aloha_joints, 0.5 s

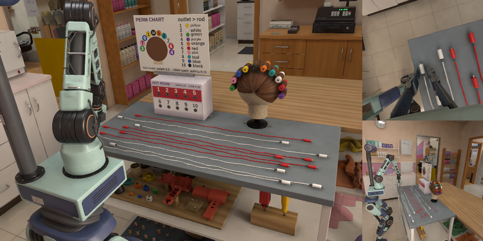R joints -18 28 16 128 20 18 -78, 343 270 24, -1 26 -96, 100 1 -1, 22. Torso joints 318. Base. Camera -585 -711 702, 79 43 -43, 45 -89 -8
[-0.315, 0.487, 0.272, 2.238, 0.344, 0.318, -1.354, 0.16, 0.318, 0.000, 0.000, 0.000]

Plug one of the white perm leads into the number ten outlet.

[-0.312, 0.490, 0.276, 2.248, 0.349, 0.300, -1.353, 0.00, 0.318, 0.000, 0.000, 0.000]
